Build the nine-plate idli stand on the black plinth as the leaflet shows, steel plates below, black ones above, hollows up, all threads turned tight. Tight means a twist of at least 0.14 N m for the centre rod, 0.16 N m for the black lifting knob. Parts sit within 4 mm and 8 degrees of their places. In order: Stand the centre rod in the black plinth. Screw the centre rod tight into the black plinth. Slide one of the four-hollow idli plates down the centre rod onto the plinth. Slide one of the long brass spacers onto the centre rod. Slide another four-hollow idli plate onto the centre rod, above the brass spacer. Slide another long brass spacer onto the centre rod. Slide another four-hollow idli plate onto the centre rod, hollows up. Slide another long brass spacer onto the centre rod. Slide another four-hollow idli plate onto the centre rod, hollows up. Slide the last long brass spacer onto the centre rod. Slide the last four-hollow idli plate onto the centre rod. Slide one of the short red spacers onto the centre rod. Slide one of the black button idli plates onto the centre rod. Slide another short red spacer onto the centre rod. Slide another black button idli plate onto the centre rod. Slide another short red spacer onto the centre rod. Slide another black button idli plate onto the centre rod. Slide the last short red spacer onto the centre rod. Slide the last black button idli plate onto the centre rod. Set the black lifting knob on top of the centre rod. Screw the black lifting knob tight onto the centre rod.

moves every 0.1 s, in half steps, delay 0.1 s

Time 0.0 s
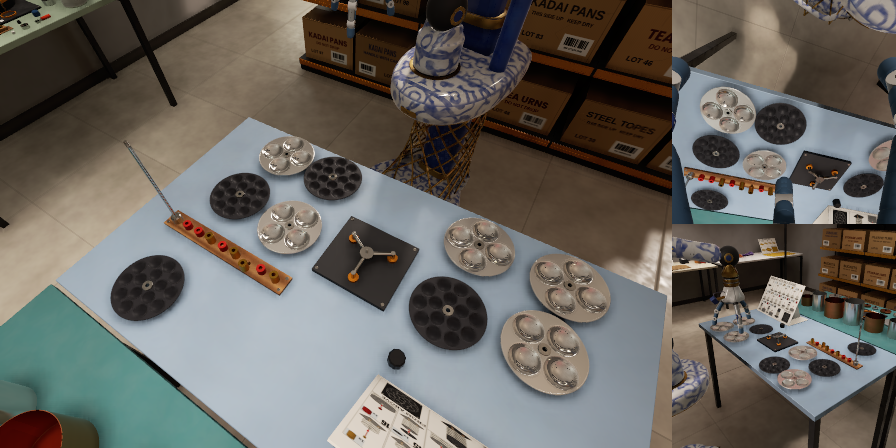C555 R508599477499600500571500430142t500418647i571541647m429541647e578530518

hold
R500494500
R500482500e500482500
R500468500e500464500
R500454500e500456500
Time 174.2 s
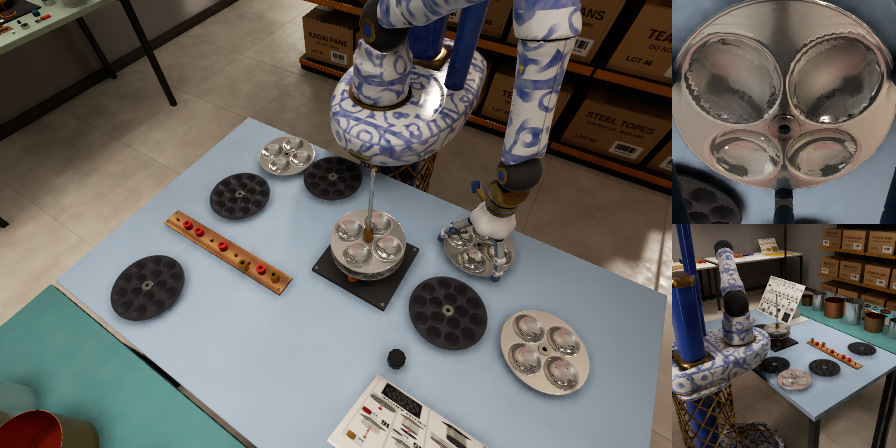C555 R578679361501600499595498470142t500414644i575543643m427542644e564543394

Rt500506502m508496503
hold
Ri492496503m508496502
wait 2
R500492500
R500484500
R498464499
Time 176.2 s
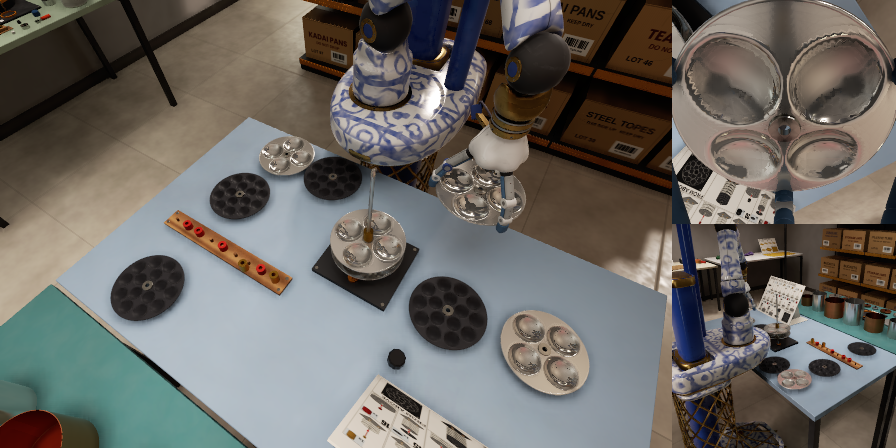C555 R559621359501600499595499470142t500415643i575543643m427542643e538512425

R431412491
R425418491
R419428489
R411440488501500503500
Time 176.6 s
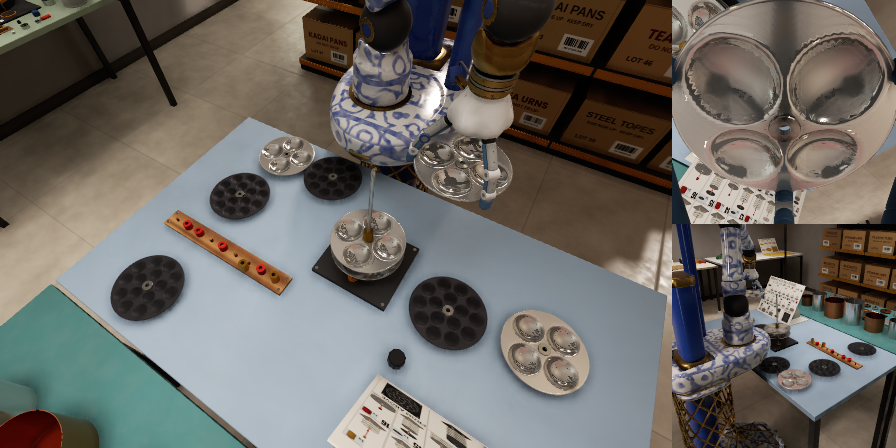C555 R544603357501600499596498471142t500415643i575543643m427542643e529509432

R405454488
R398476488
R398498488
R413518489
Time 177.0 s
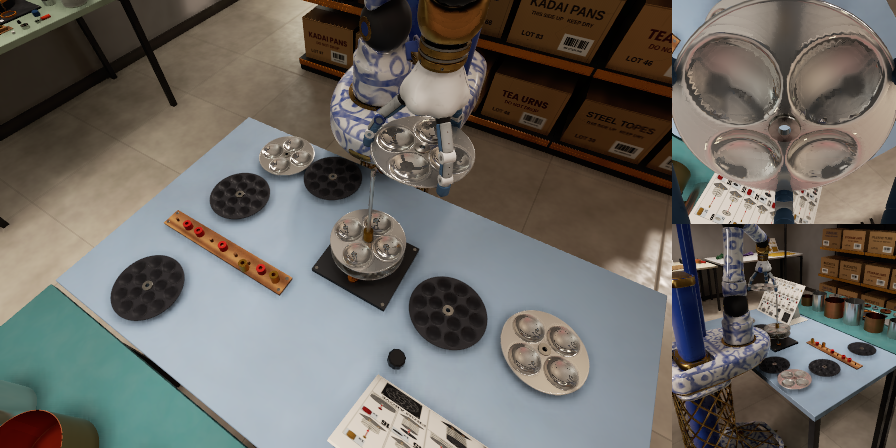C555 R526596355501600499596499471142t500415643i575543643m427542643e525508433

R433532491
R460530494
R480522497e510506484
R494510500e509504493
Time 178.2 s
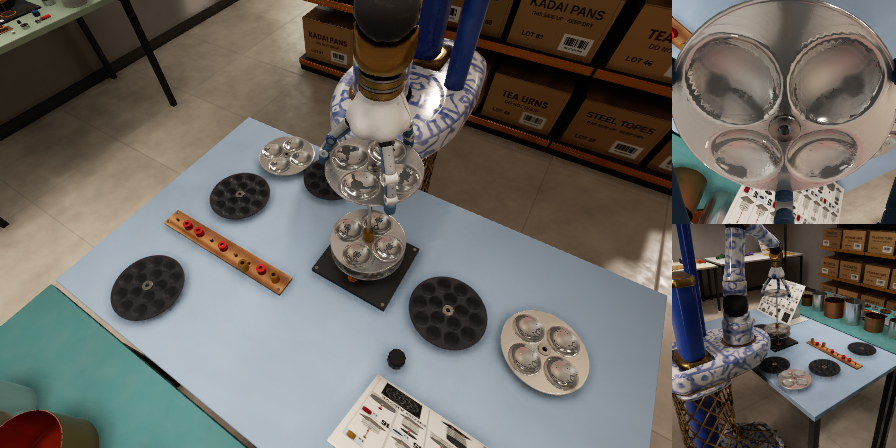C555 R510604353500600499596500471142t500415643i575543643m427542643e526510427

R500510500
hold
hold
hold
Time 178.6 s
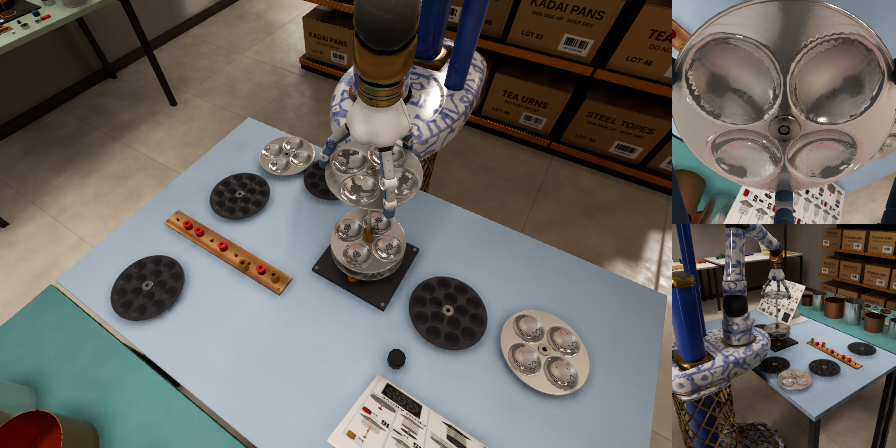C555 R510606353500600499596500471142t500415643i575543643m427542643e526510426

R499514502
R497532501
R498542499500500494500
R498544499496500486500
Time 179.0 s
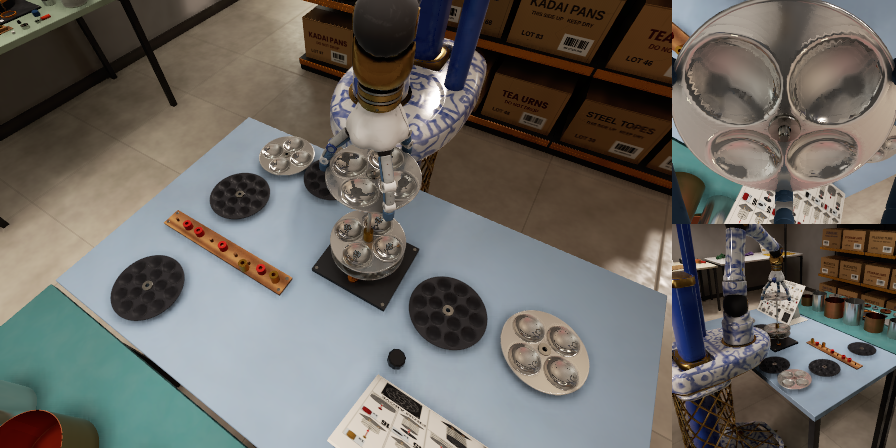C555 R510611353500600500596499471142t500415643i575543643m427542643e527511423

R497536501493500477500
R497526501490500469500
R500518500489502471500
R503512499491502478500
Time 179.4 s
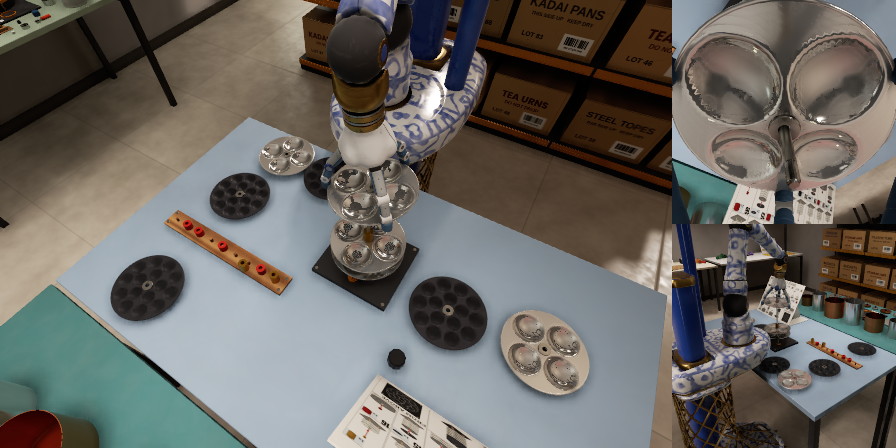C555 R511618353518598495594481472142t500415643i575543643m427542643e523512420

R507508498496500486500
R510506497
R510504497
hold
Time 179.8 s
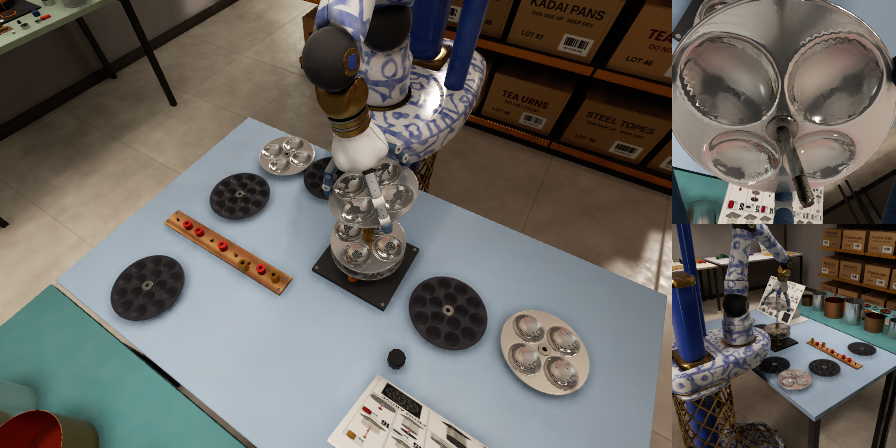C555 R511619353526596492592472472142t500412642i574542643m427541643e522513418

hold
Rt500501500i504502498m495503497
Rt500501500i506504496m490506494
Rt500501500i508505495m487508492
R504500499i504502498m495503497
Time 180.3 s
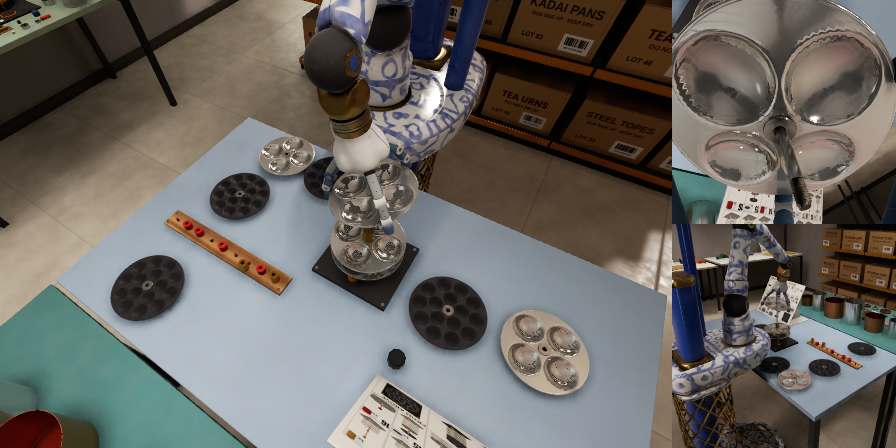C555 R512620352526596492592472472142t500409641i578544641m422545640e522513418

Ri499499501m502499502
Rt500503502i497498502m505497503
Ri497498502m504497503
Ri498499501
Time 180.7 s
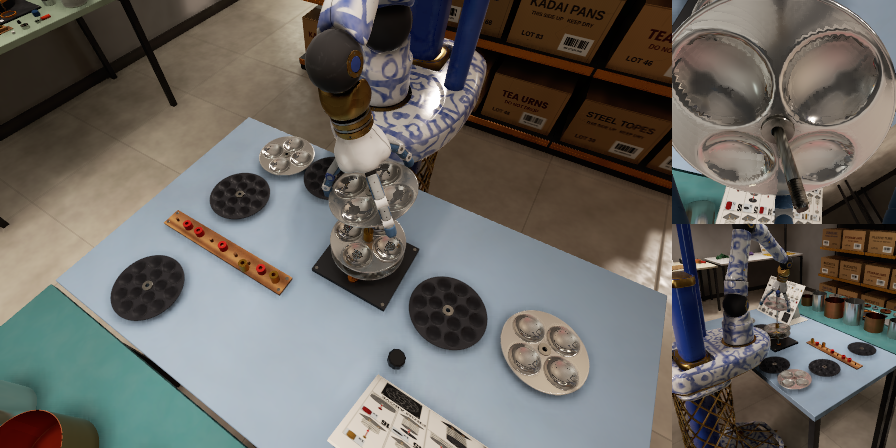C555 R512620352526596492592472472142t500408640i579545640m420546639e522513418

hold
hold
R500494500498500493500
R497486501496500486500
R495480502493500478500
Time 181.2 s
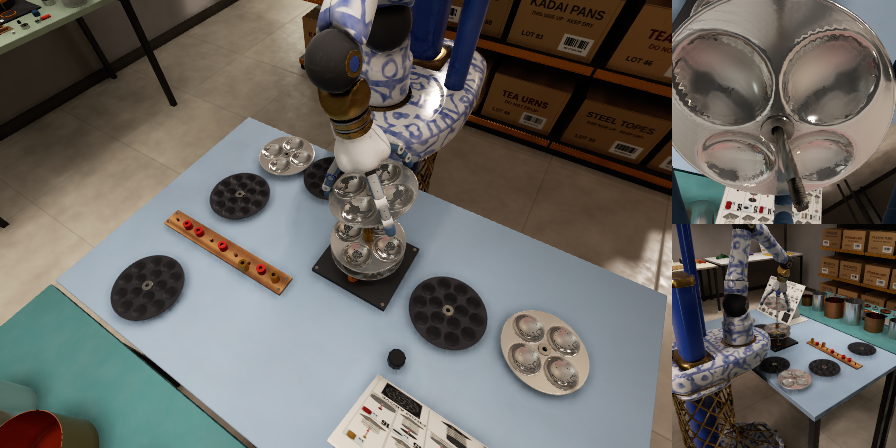C555 R512619352529595491591469472142t500408640i577544641m422544641e521513418

R495476502490500473500
R493474502491500471500
R491474501491500471500
R493480502494500475500
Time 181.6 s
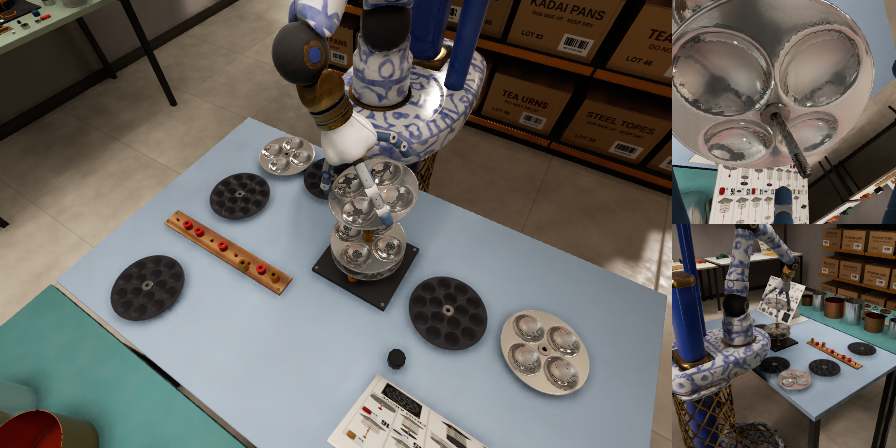C555 R511614353544589486585454475142t500407640i577544641m422544641e518513419

R495484502496500482500
R499492502498500489500
R502498501
hold
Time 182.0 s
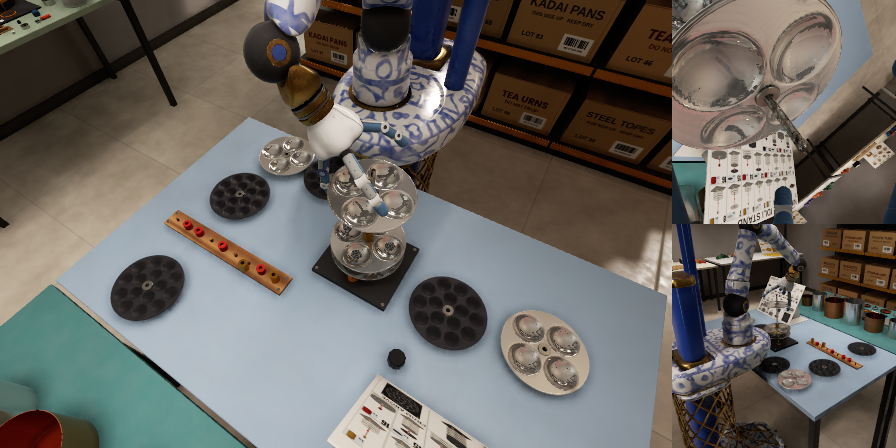C555 R510611353556581483578441477142t500410641i577544641m422544641e514513417

Ri500500501
Rm500500501
Rm501500502
Ri500501501
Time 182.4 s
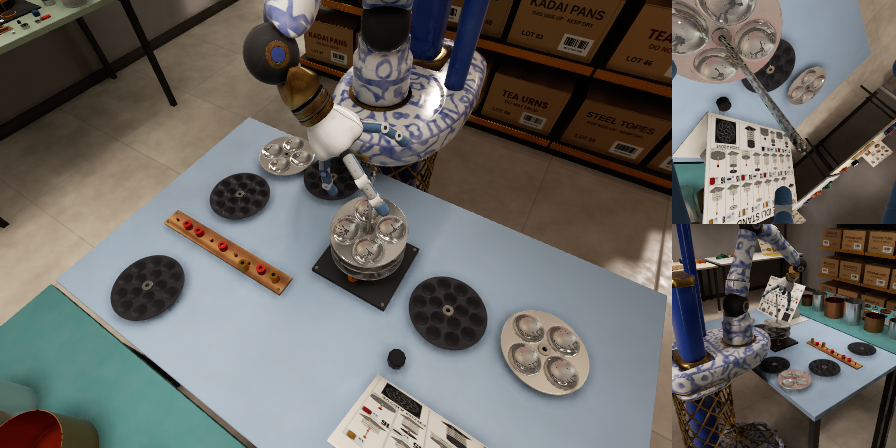C555 R510611353556581483577441477142t500412642i578544642m422544641e514513417

Rm501500502
hold
Ri499500501
hold
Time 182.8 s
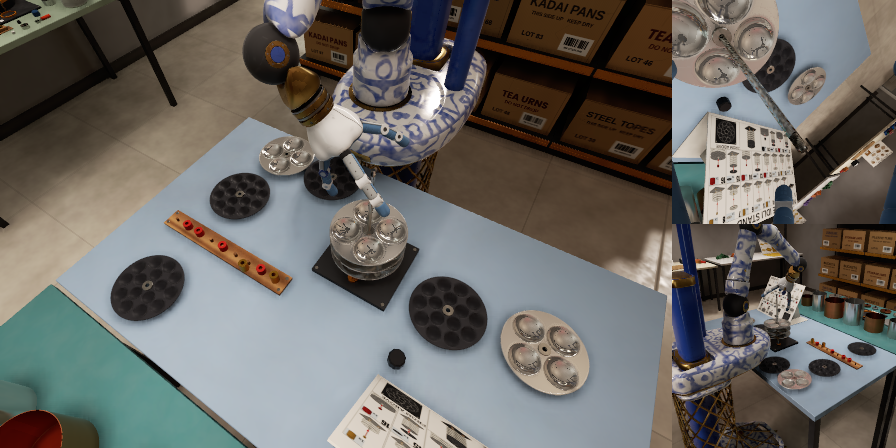C555 R510611353556581483577441476142t500412642i578545643m422544643e514513417

hold
R492500504t500503503i492495504m508496504
R481498506t500509504i487493503m513493503
R467498510t500510504i487492503m513493503
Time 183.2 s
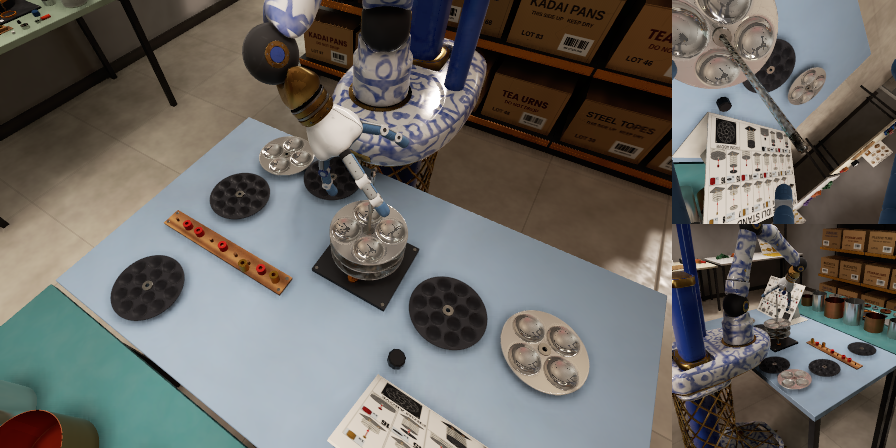C555 R509611353556581483578441477142t500412643i576544644m424544644e514513417

R458500511t500509502i491495501m510495501
R457506508501496498500i491495500m509495500
R461510503501494496500t500504500i490494500m509494500e487516466
R468516493501490496500t500507500i491494500m509494500
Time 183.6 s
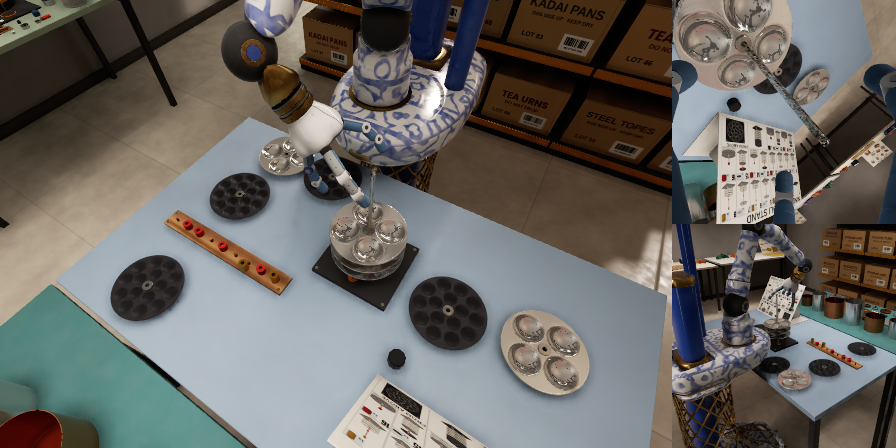C555 R500612356557580484577441478125t500424647i559534647m441534647e511516413

R477522486502486494500t500510500i490494500m509494500
R481526483501486492500t500511500i490494500m509495500
R481526481501486492500t500510500i490495500m510495500
R483526483501486492500t500509500i490494500m510495500
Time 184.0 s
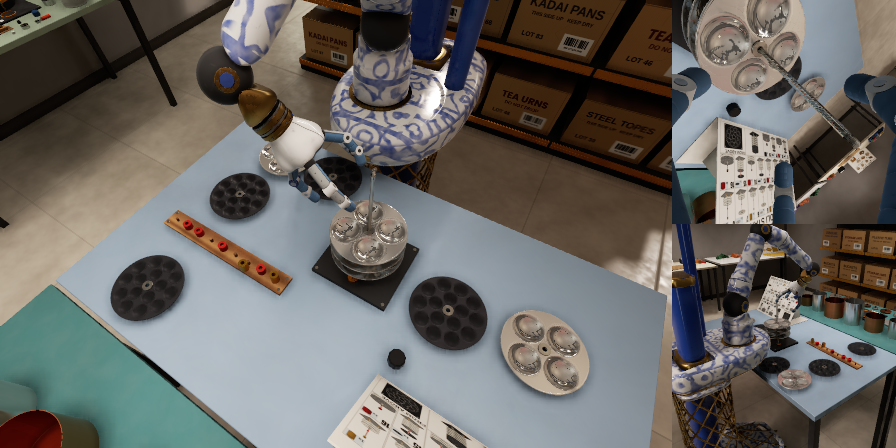C555 R496615353562578490576438483103t500434647i549528647m451528647e507521405

R483526483501486492500t500509500i490494500m510494500
R481526481501486492500t500509500i490494500m510494500
R483526481501486492500t500509500i489494500m510494500
R483528481500486489500t500509500i489494500m511494500
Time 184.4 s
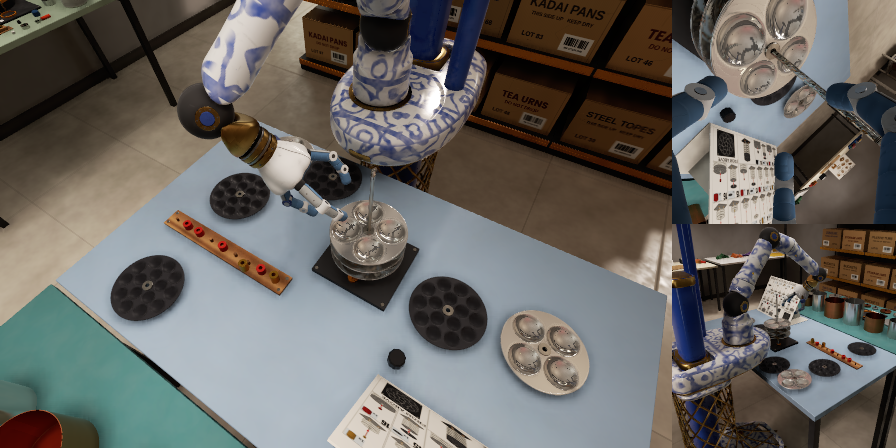C555 R492621350567574498574433491077t500446647i537521647m462522647e501529395

R483528483500486489500t500511500i489494500m511494500
R481526483500486489500t500512500i490494500m511493500
R483526481500486489500t500512500i495497500m505497500
R483526481500488489500t500513500i496497500m505497500
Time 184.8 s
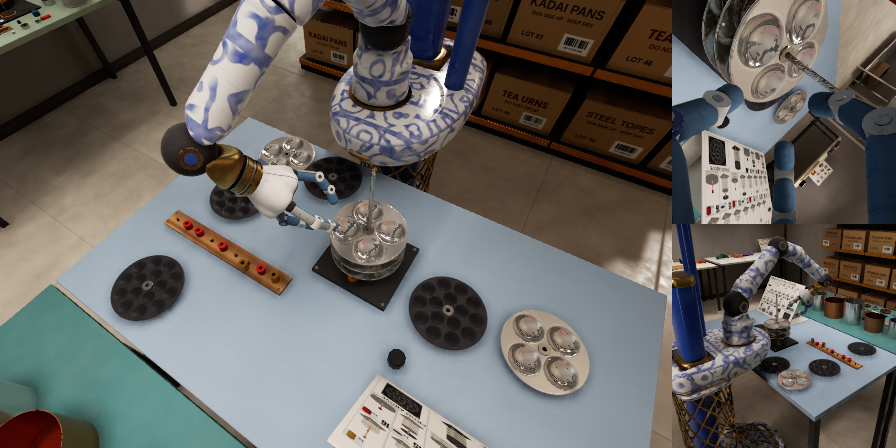C555 R488627345573568507568427500045t500461647i523513647m476513647e492542386

R483526483498488489500t500513500
R483526483498488489500t500502499i495498498m505497498
R483528481500488487500t500504498i492496497m508495497e460562486
R483528481500488487500t500502500i499500500m501500500e454564492
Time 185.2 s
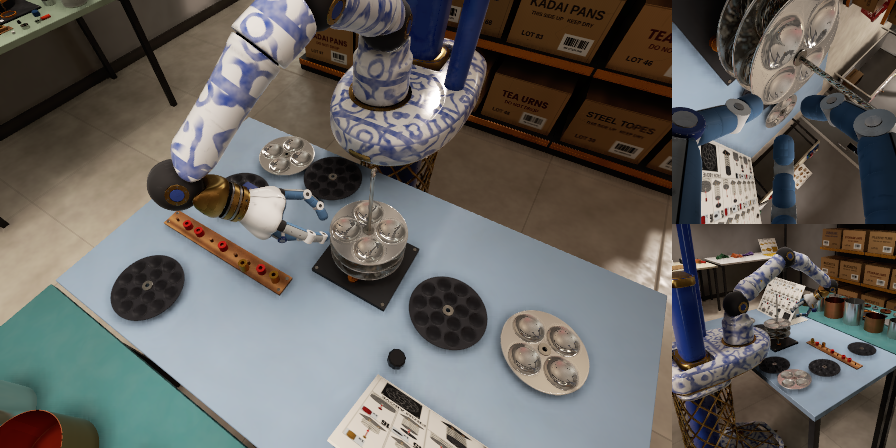C555 R485632342577563513563422506032t500473647i520511647m480511647e487552383

R483526483498488487500t500505499i498499499m502499499e454564499
R486526485498490489500t500507499i495497498m505497498e461564497
R490526486497492490500t500502501i503502501m497502501e470560496
R498524493498496493500t500500501e482540498
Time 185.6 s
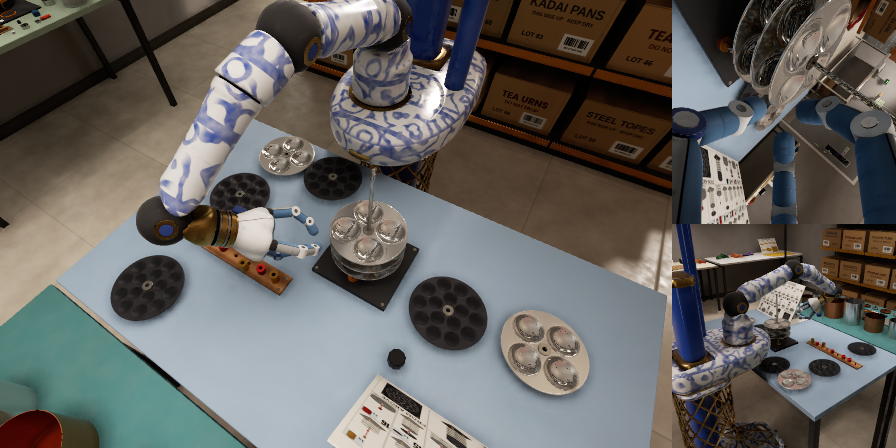C555 R481638339580556520555417512023t500477645i515509645m485509645e478566381

R505520498499498496500e489522500
R510518501
R512518502
R513520505
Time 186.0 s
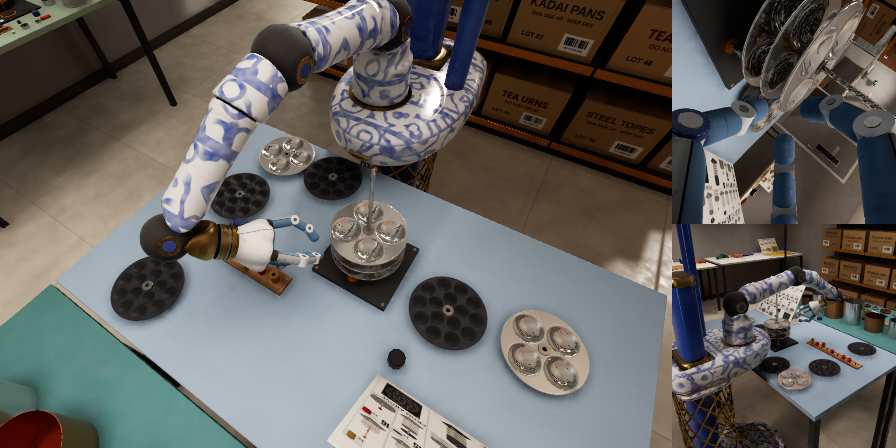C555 R482643338582553522551415513029t500477646i519512647m481511647e475572381

R513518505
R513518505
R511516504
R508512503
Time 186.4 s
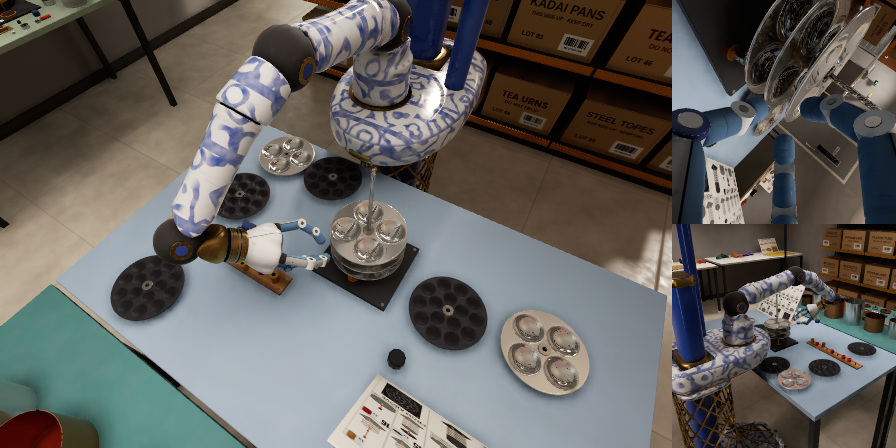C555 R485646338582553522551415513029t500477646i520512647m480512647e476572381

R506506502
hold
R500500500
hold
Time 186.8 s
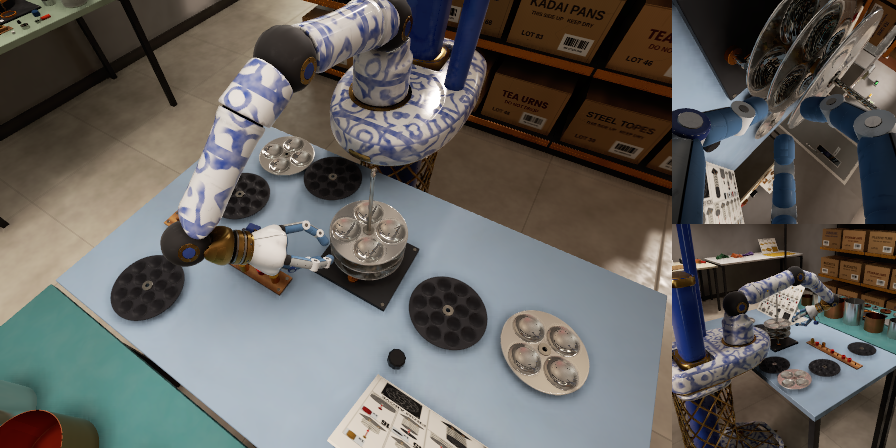C555 R486648339582553522551415513029t500477646i520512647m480512647e476572380

hold
R509500503
R521500505
R531500509
R535500510
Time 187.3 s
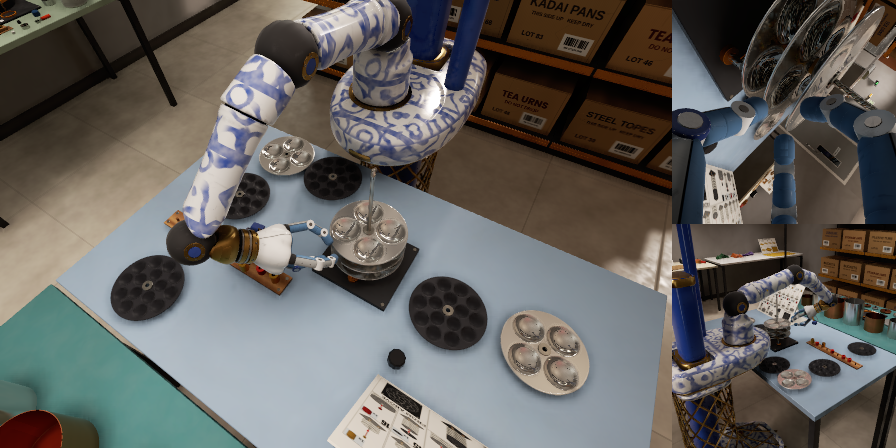C555 R489648339582553522551415514029t500477646i520512647m480512647e477570380

R533500509
R525500507
hold
R504498501
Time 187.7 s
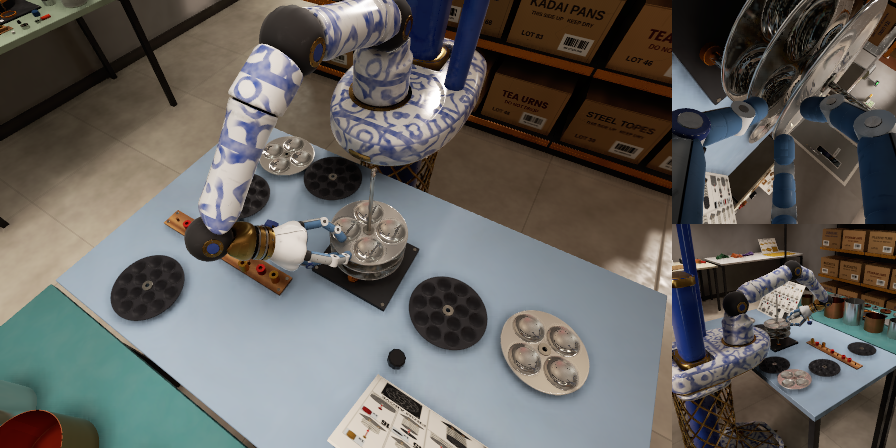C555 R495649341582553522551415513029t500477646i520512647m480512647e480565380

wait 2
Rt500502500i498498500m502498500
Rt500505500i496497500m504497500
Rm505497500
Rt500505500i496498500m505498500
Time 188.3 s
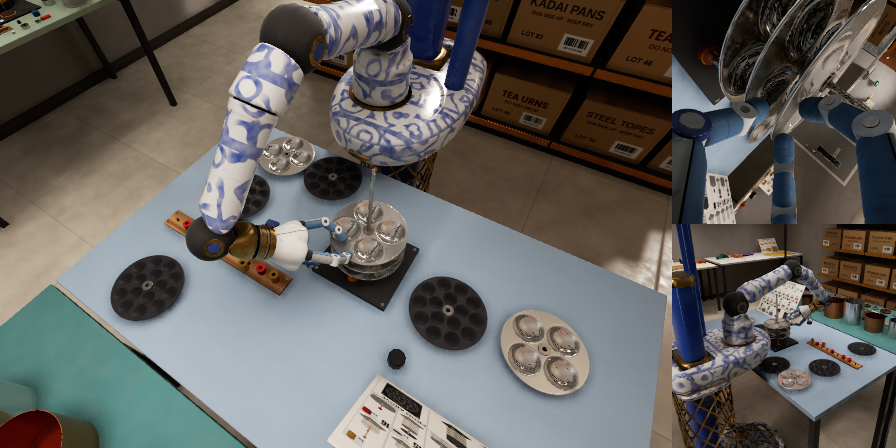C555 R495648341582553522551415513023t500480646i517510647m483510647e480565380

Rt500505500i495498500m505498500
Rt500505500i496498500m505497500
Rt500505500i495497500m505497500
Rt500500499i495497500m505497500
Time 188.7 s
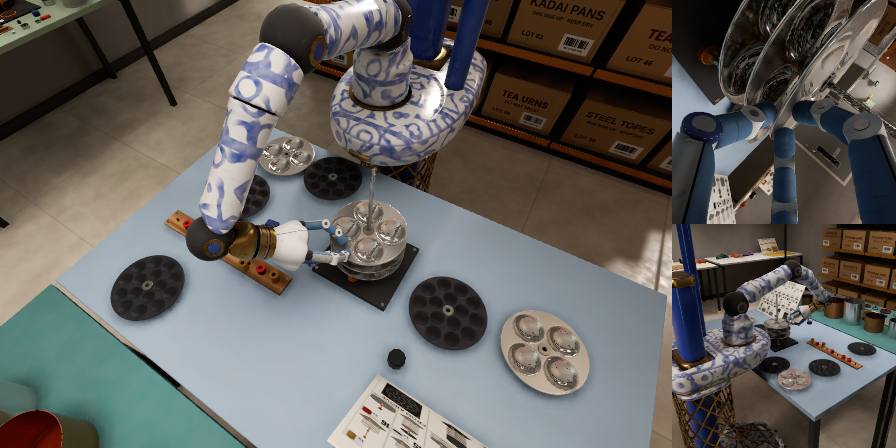C555 R495648341582553522551415513014t500485647i513508647m487508647e480565380

Rt500500499i495496499m505496499
Ri495496499m506496499
Rt500501500i495496499m506496499
Ri495496500
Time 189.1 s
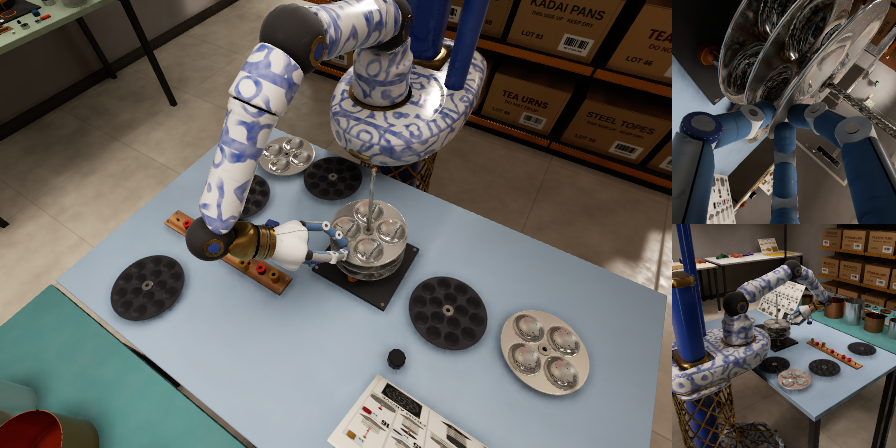C555 R495648341582553522551415513007t500484647i508506647m493505647e480565380

Rt500503499i498497498m503497498
Rt500507497i494495495m506495495
Rt500509496i492494494m509494494
hold
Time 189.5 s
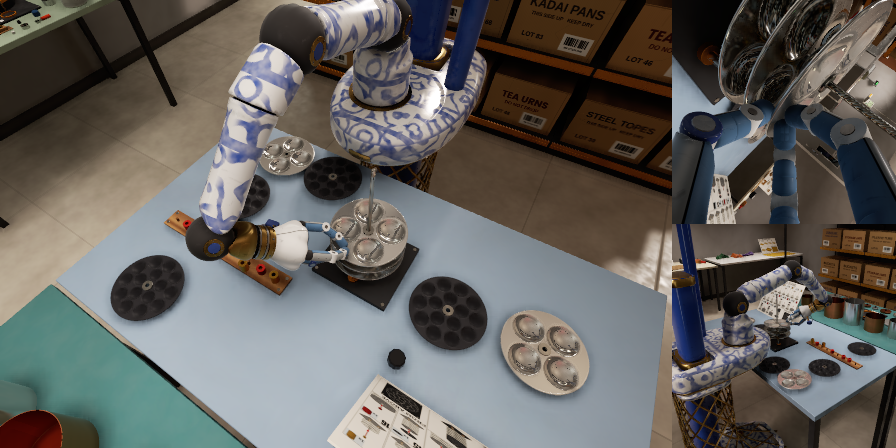C555 R495648341582553522551415513005t500484647i507505647m495504647e480565380

Rt500509496i492494495
hold
hold
hold
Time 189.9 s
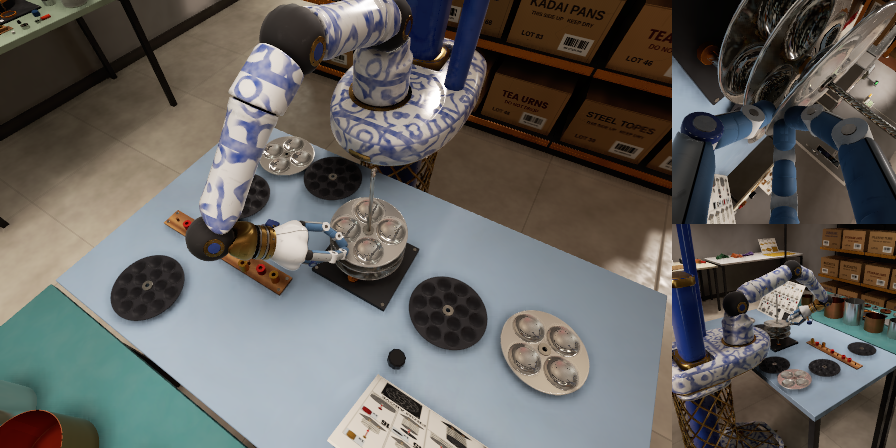C555 R495648341582553522551415513004t500484647i507505647m495503647e480565380

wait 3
R500498500
R499494502500502500500
R496494505500510500500
R492496510499516502500
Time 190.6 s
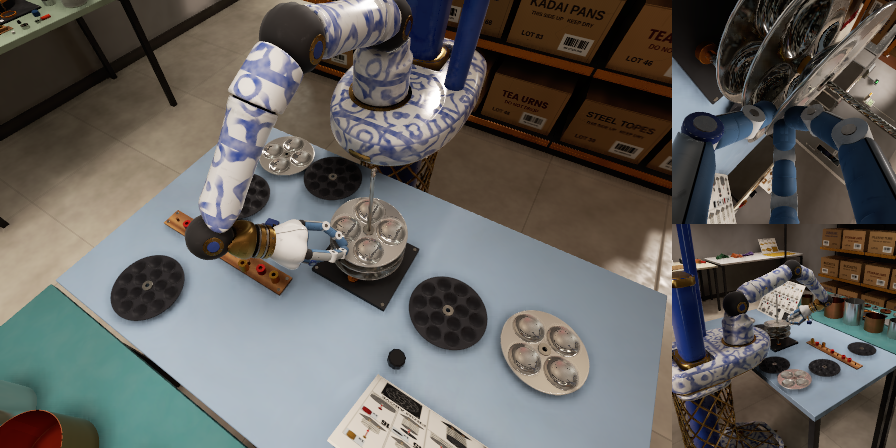C555 R495648341582553521551415513004t500485647i507505646m495503647e480564380

R492498512499520502500
R491500514499520502500
R491500514500522500500t500507497e497474516
R493500514500522500500
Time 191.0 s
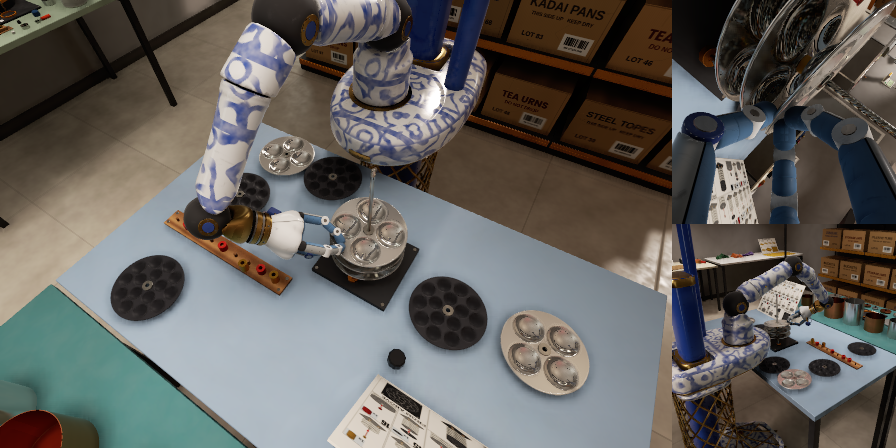C555 R494647344584553508553415505003t500485647i507505646m495503647e478559384

R494500513499522502500
R493498514499522502500
R495498515500520500500
R495500515500520500500
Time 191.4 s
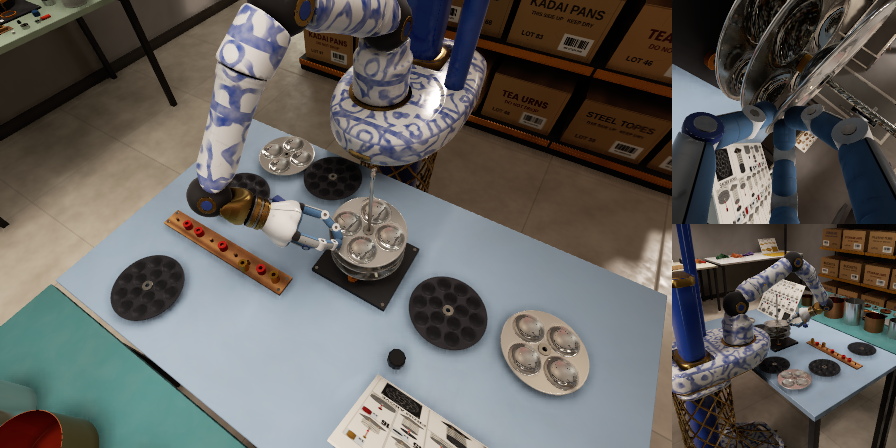C555 R492647346585553494553415496003t500485647i507505646m495503647e477554388

R495500515500522500500
R497500516499520502500
R499502510501514503500
R498504506502508501500
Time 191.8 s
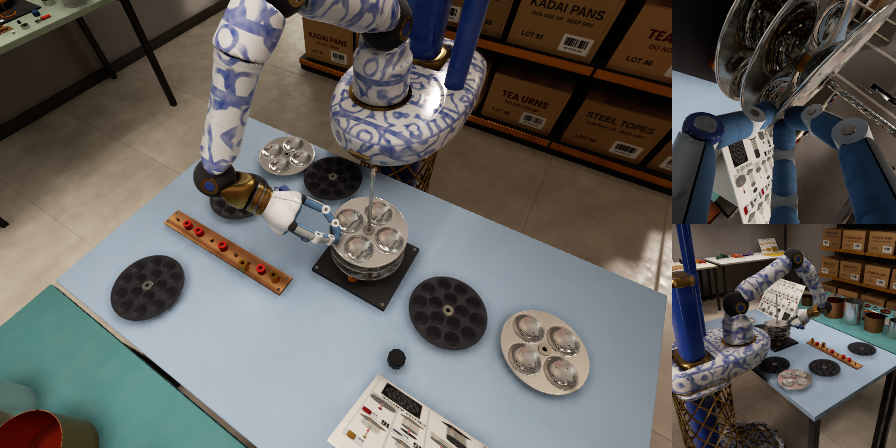C555 R492647349583553481552415488003t500485647i507505646m495503647e475548393

R499506504500504500500
hold
R500502500
hold
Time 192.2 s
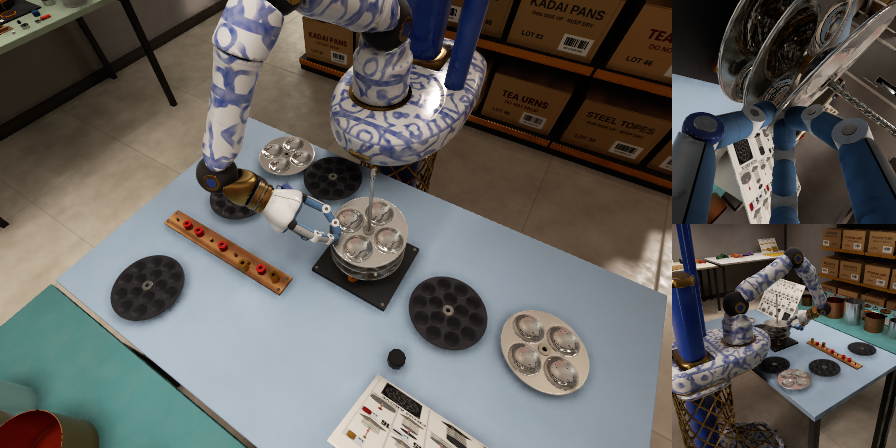C555 R491648350582553479551415487004t500485647i506505646m495503647e474549393

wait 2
Rt500504498i496497497m504497497
Rt500499500i499500500m501500500
Ri501500500m499500500
Rt500499500i502501500m498501500
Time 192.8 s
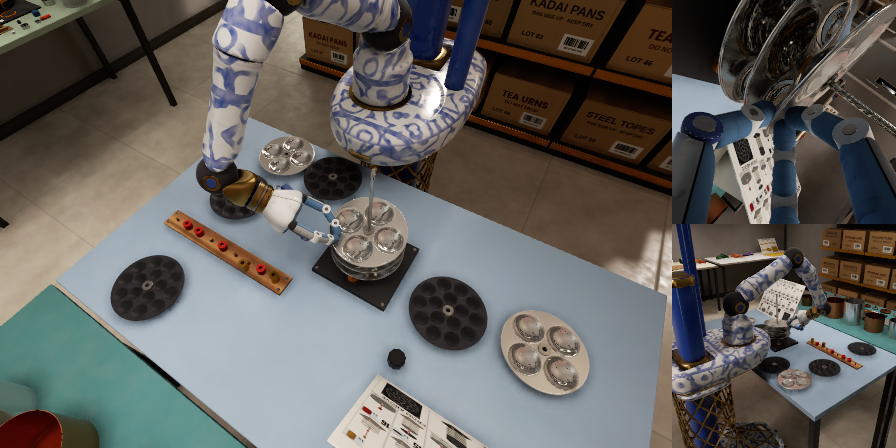C555 R491648350582553479551415487006t500483648i507506647m494504647e474549393

Rt500498500i502501500
Rt500497500i502502500m497501500
Rt500492499i509505500m488507500
Rt500490499i512506500m485508500
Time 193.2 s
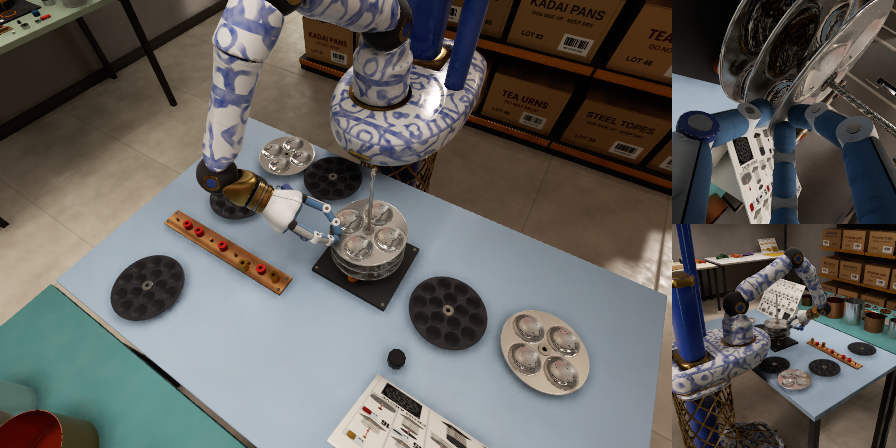C555 R491648350582553479551415487014t500479647i511508647m490506647e475549393

Rt500494499m488506500
Rt500499500
Rt500502500i503501500m498501500
hold
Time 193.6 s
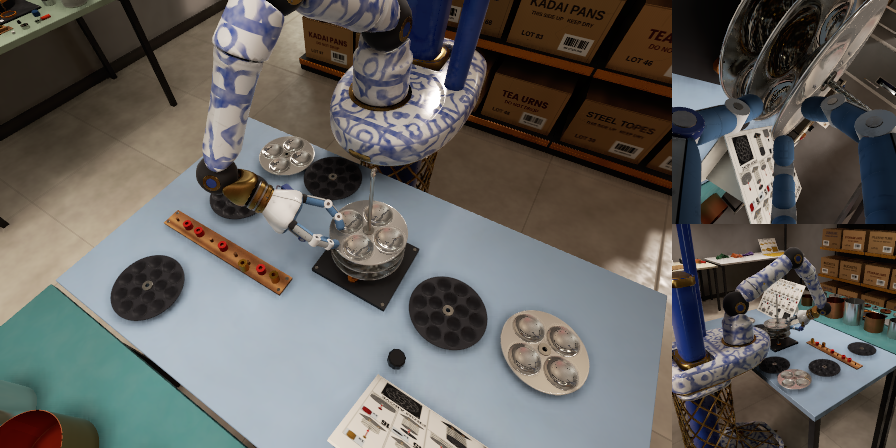C555 R491648350582553479551415487034t500474647i521513647m479512647e475549393

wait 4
R493500502
R484500503
R472500507
R463500510
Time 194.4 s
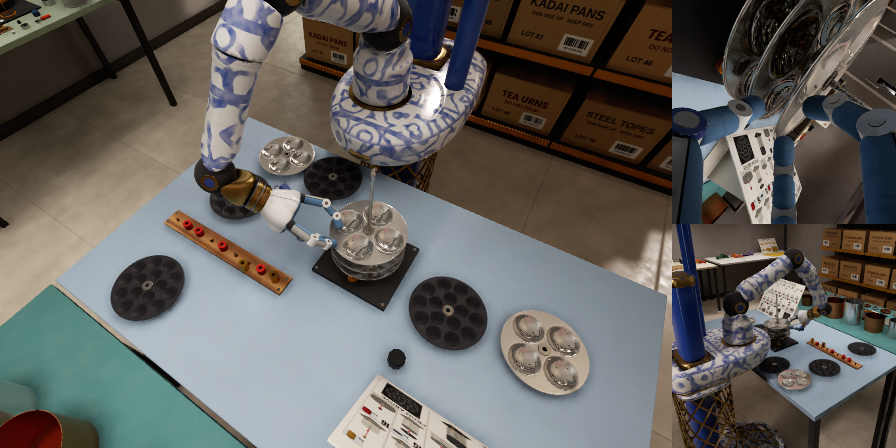C555 R490648350582553479551415487034t500475647i521513647m479512647e474549393

R463500510
R472498507
R483500505
R493500502
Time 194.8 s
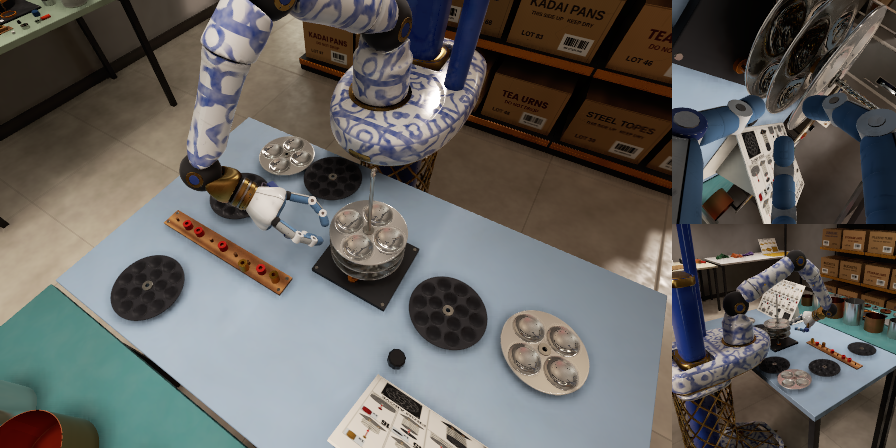C555 R482648352582553479552415487034t500475647i521513647m479512647e470551395

hold
hold
R493496502501500503500t500497500i503501500m497502500
R484492503502502505500t500496500i504502500m496503500
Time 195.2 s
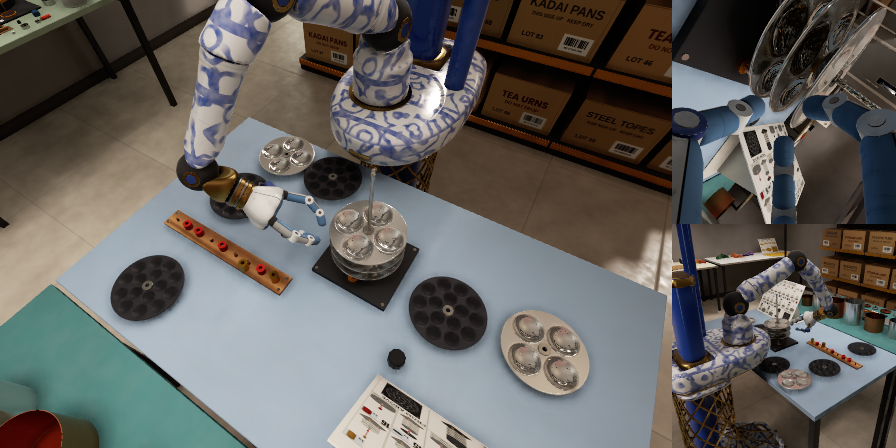C555 R481648352582554479552416487035t500474647i522513647m478512647e470551395

R470486502507504511500
R454482499514506520500t500498500m498501500e524476498
R442480497520508533500
R437484493524512540500
